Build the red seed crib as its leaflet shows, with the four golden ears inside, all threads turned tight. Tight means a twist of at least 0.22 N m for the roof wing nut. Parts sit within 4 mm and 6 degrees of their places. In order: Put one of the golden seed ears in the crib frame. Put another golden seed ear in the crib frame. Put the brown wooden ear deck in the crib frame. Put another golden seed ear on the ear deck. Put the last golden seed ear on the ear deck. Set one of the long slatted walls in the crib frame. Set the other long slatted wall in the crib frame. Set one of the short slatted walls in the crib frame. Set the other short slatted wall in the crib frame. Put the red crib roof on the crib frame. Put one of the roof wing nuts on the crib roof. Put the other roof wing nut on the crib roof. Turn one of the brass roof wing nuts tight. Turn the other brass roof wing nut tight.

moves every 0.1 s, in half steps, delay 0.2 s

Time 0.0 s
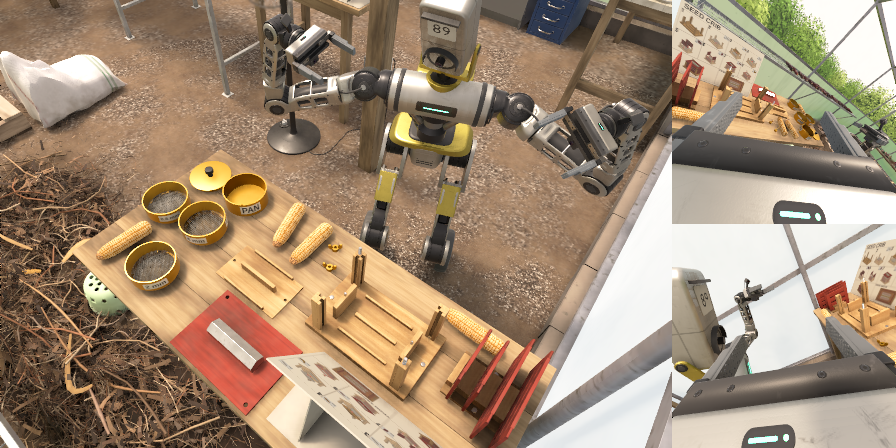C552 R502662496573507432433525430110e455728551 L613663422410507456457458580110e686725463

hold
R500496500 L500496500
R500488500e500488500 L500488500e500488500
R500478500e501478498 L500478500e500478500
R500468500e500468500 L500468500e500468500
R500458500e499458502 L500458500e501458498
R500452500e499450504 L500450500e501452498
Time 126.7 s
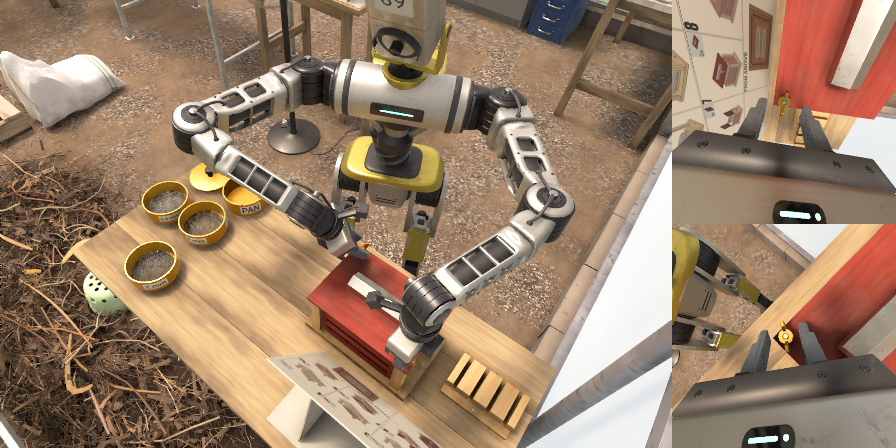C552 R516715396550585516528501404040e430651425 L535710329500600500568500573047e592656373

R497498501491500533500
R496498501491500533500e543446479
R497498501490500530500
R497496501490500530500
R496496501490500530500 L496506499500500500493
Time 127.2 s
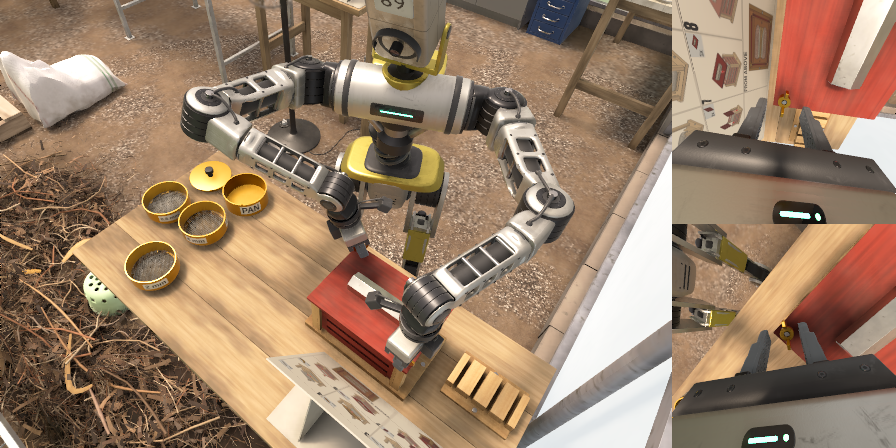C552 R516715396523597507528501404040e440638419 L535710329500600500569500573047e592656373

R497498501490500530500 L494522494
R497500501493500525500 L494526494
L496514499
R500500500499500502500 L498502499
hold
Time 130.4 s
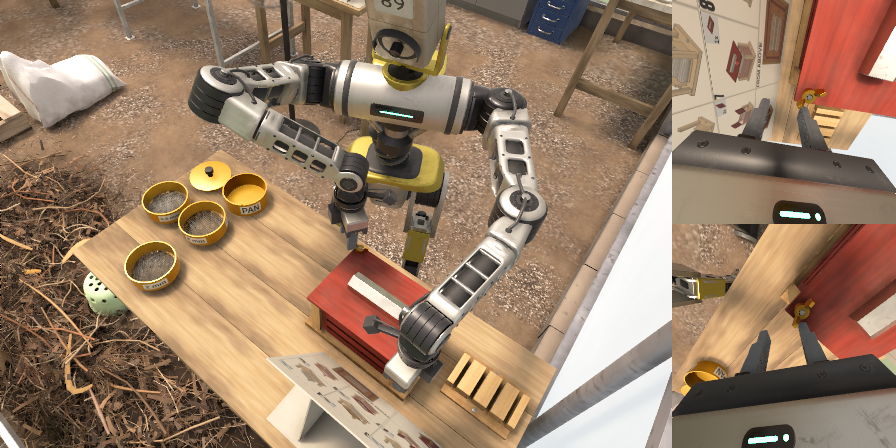C552 R509714402500600500527500404040e446628419 L532714320500600501568499573040e578659374

R546500503 L474500538
R541498486 L492500542
R524500472 L512500534
R506500464 L526500522
R485500463 L536500506
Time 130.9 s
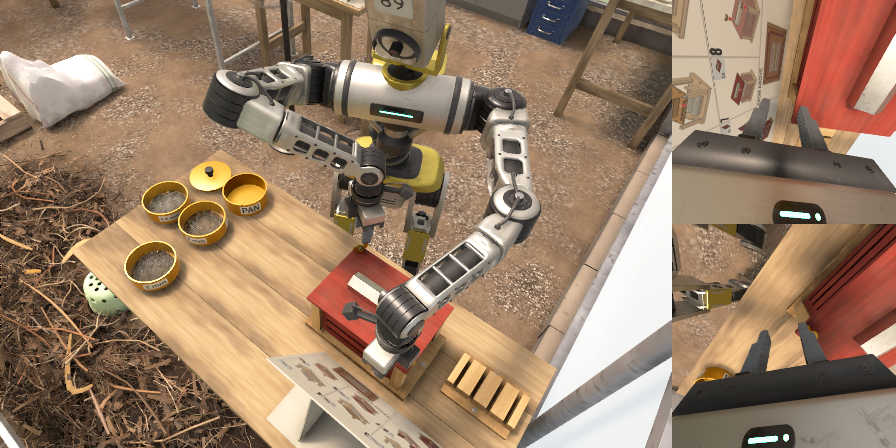C552 R518714403499600500527500404039e455629414 L526714328500600500568500573039e583658373

R468500470 L542500489
R459500484 L535500472
R453500496e464494524 L526500460
R461500514 L507500460
R476500528 L488500466
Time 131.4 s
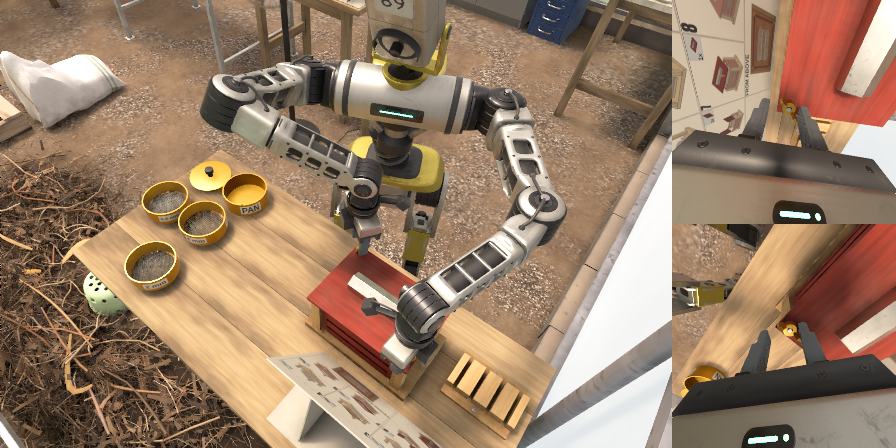C552 R512714397500600500528500404040e448630417 L535714326500600500568500573040e589659373

R495500534 L472500478
R513500536 L460500493
R530500529 L458500513
R542500519 L463498528
R546500503 L474498538
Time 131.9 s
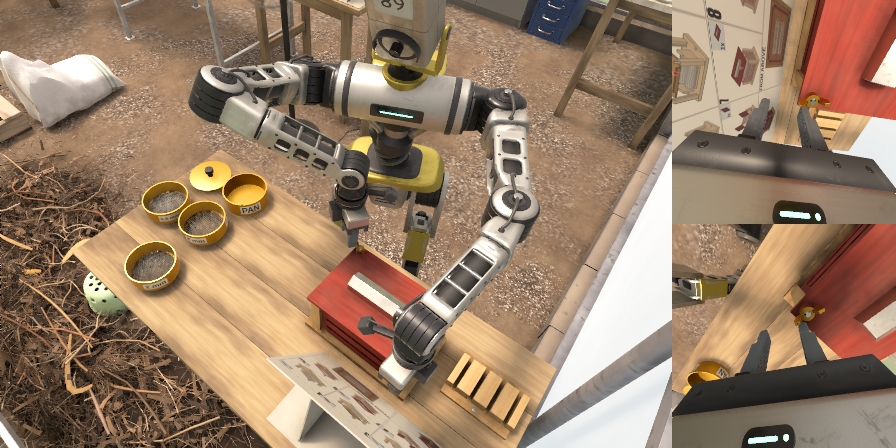C552 R510714404500600500527500404040e448628418 L530714320501600500568499573040e576659375

R541500486 L490500541
R524500474 L512500534
R505500466 L528500522
R487498464 L538500507
R471498469 L542500489
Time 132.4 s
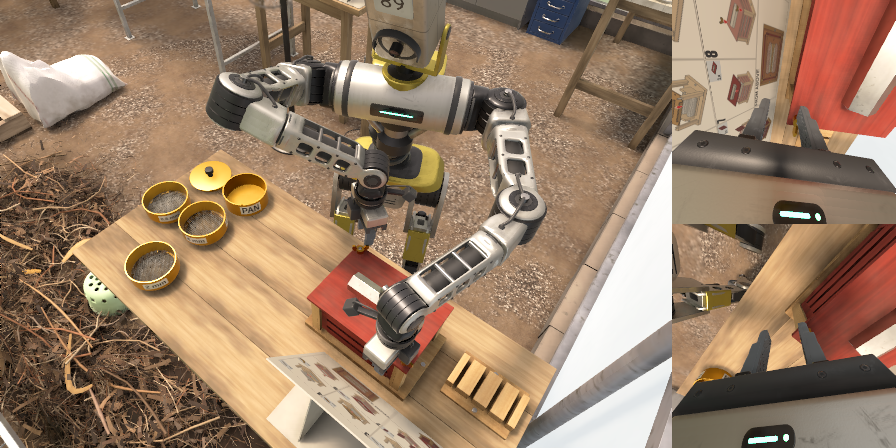C552 R519714402499600500527501404039e454630414 L527714329500600500568500573039e586658373

R458500481e469498517 L535500472
R453502496 L526500460
R461500514 L507502460
R474500527 L486502466
R493500533 L471500480
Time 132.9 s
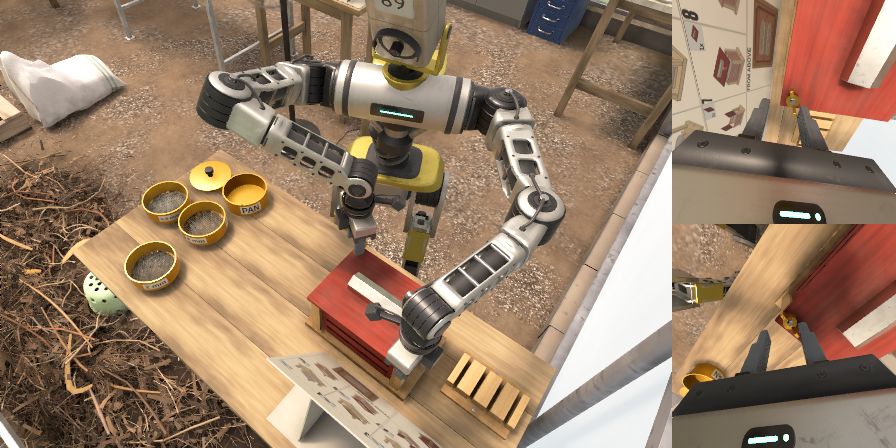C552 R510714397500600500528500404040e446630418 L536714323500600500568500574040e586659373

R513500536 L461498495
R532500530 L458498513
R542500519 L461500527
R546500503 L473500537
R539500486 L492500542
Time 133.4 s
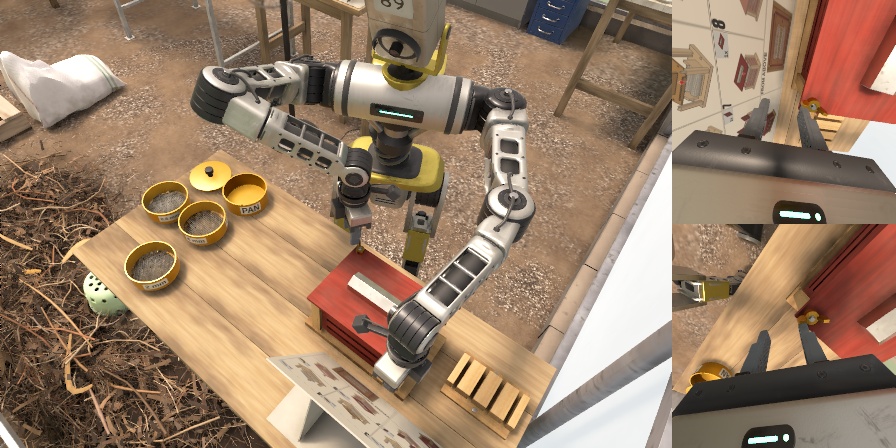C552 R512714405499600500527500404040e450628417 L528714321501600500568499573040e576659375

R522500472 L514500532
R505500466 L528500522
R487500464 L536500506
R473500468500498500500e480502510 L541500493502498501500
R479506474500488500500 L530506493502488501500
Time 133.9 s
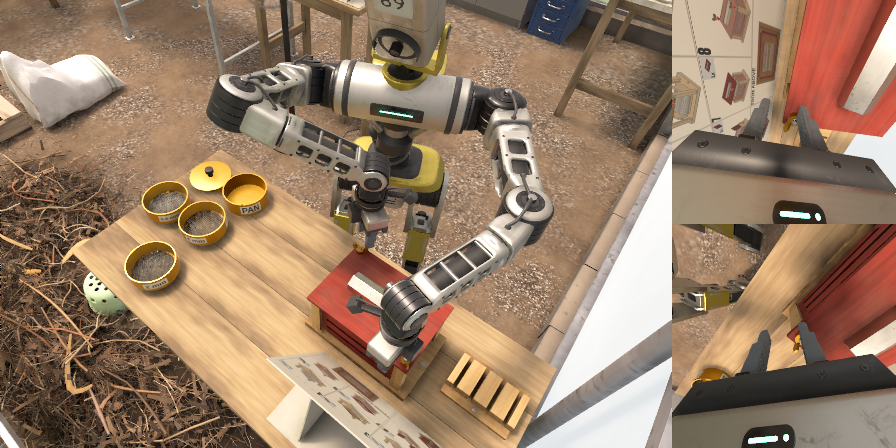C552 R518714400500600500528501404039e453630414 L529714330500600500568500573039e588658373

R491514482497478501500 L519514500501478498500
R501518492498472499500 L507518504501472498500
R501516498500470500500 L501518503500472500500
R500510500500482500500 L500510500500482500500
R500504500
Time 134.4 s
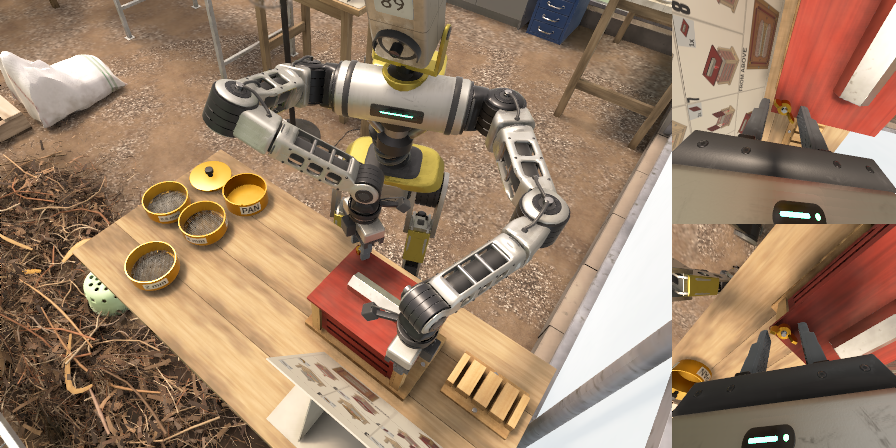C552 R515717395500600500544500410040e452633414 L535717329500600501554499584040e592660373

L500500500
R499500502500500500460 L500500500500500500460
hold
hold
hold
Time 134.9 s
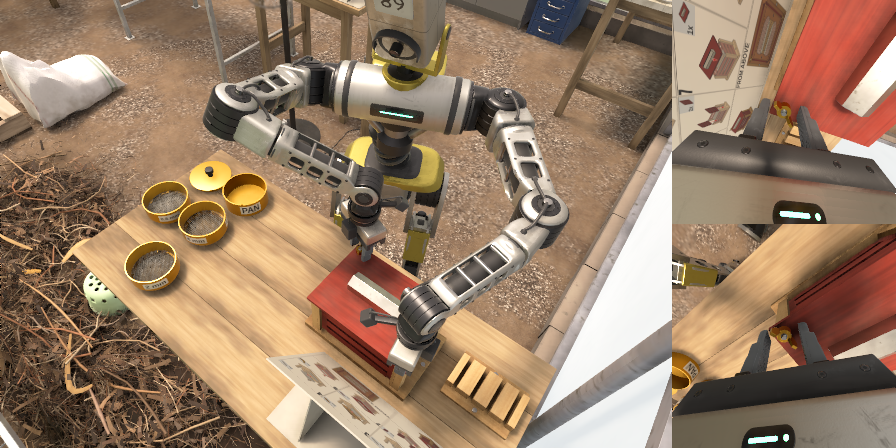C552 R515718395500600500549500413025e452634413 L535718329500600501550499587018e592661373

hold
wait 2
R500500500500544500500 L498500499500546500500
R500500500500590500500e510482501 L498500499500590500500
R500500500500604500500 L498500499500604500500
R500500500500596500500 L498500499500598500500
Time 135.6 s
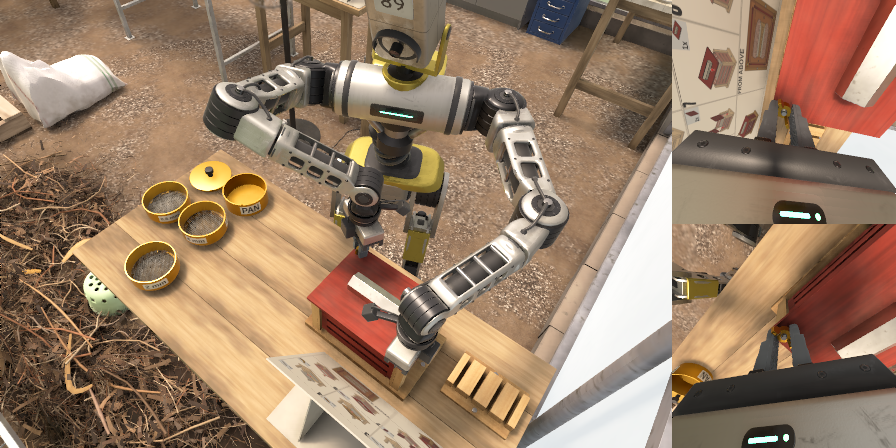C552 R515718395500600500517500402017e453632414 L535718329501600501575499566017e592660373

R500500500502560501500 L498500499500562500500
R500500500502524501500 L498500499500524500500
hold
L498500499499506502500
hold
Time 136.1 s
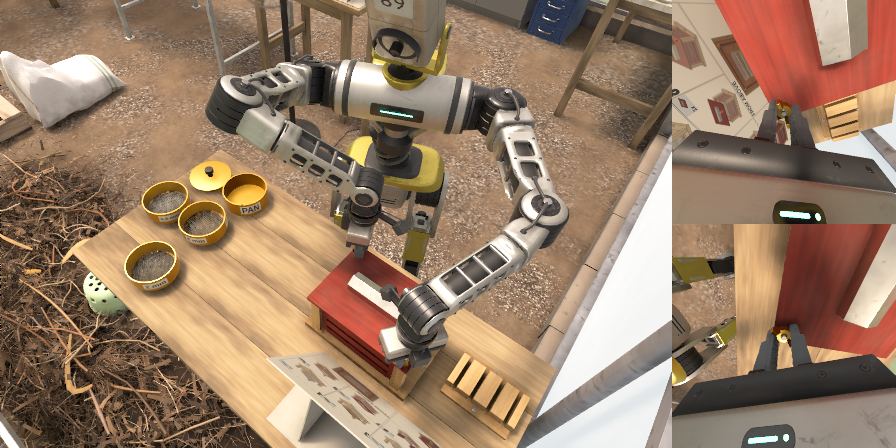C552 R515718395500600500473500404018e454630414 L535718329501600500596499526017e592660373

hold
R500498500500504500529 L498500499500504500529
hold
R500500500
hold
R500498500 L502496501
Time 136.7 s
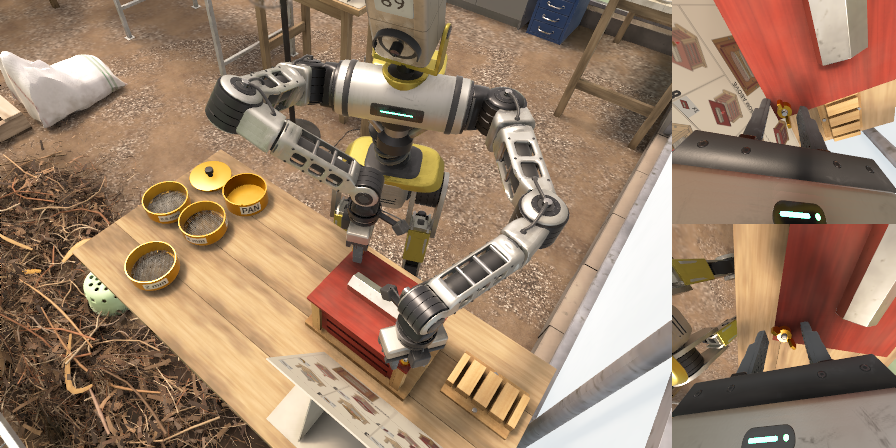C552 R515718395500600500472500404047e454630414 L535718329501600500597499525046e592660373

R500484500 L500484500
R500466500 L500466500
R499446502e494470519 L500446500
R500432500e492464525 L500432500
R500430500e492470525 L500430500
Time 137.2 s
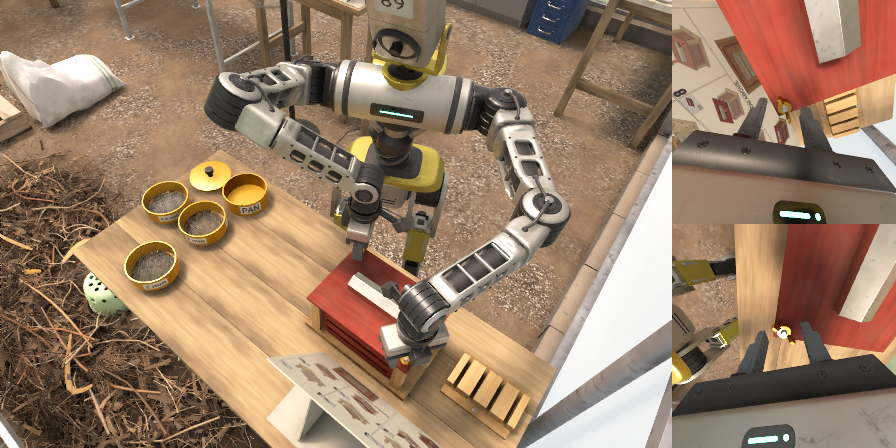C552 R515713395500600500471500404047e453626416 L535713329501600500597499524046e592657373

R500438500e493476521 L499438502
R500454500 L500454500
R500470500 L500470500
R500486500 L500486500
L500496500
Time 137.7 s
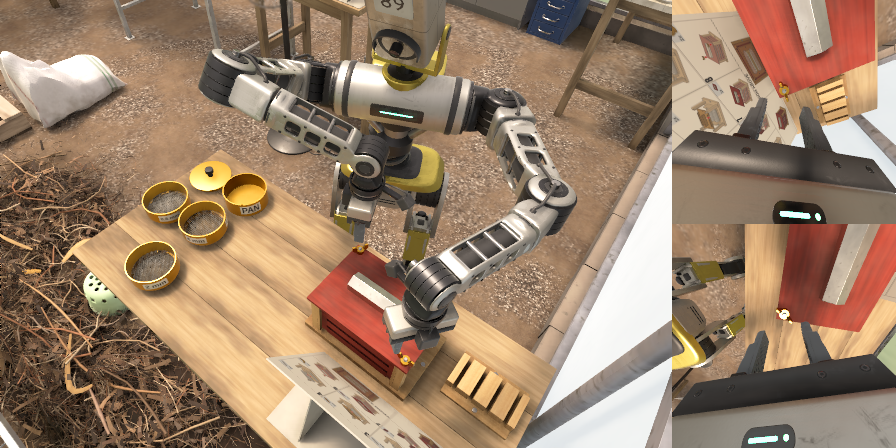C552 R515697395500600500471500404047e451620421 L535696329500600500597500524046e591650374

hold
hold
hold
R500500500
hold
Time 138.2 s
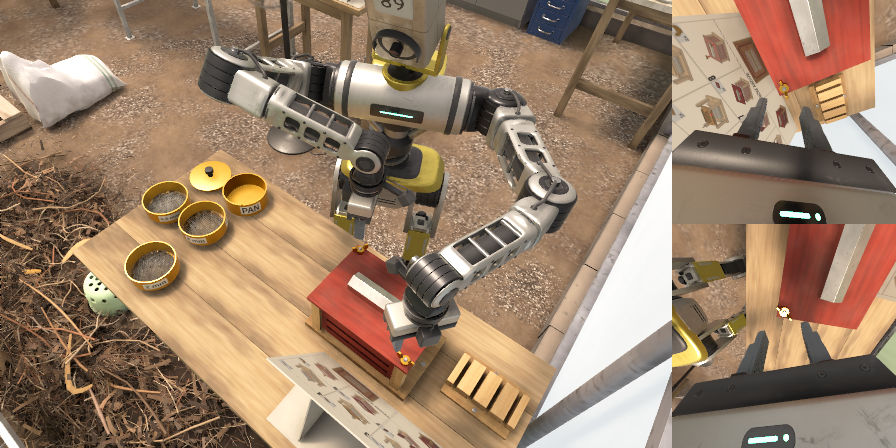C552 R515695395500600500471500404047e451620421 L535695329501600500597499524046e590650374

hold
hold
hold
hold
hold
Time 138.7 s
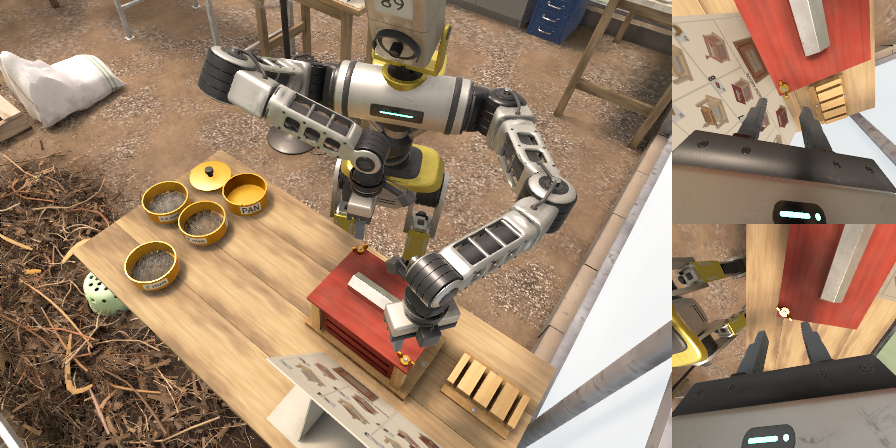C552 R515695395500600500471500404047e451620421 L535695329501600500597499524046e590650374

done
